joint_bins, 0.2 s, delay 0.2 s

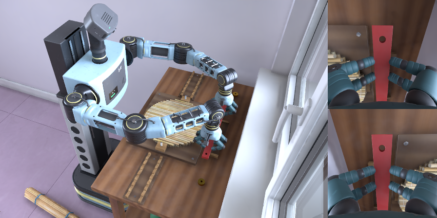R joints 89 9 -80 50 81 -94 -140, 608 -79 42, 5 0 -100, -100 0 -5, 22, tips 19 -19 108, 19 20 109, -19 19 109, -19 -19 108. L joints 87 20 -77 58 80 -96 -143, 609 145 42, 5 0 -100, 100 0 5, 22, tips 19 19 108, 19 -20 109, -19 -20 109, -19 19 108. Torso joints 542. Base. Camera 710 -888 1048, -26 66 -70, 93 37 1

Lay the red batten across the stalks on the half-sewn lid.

125 147 129 177 136 124 158 18 128 128 128 128 128 128 128 128 128 128 128 128 121 149 133 177 135 123 155 17 128 128 128 128 128 128 128 128 128 128 128 128 128 128 128 128
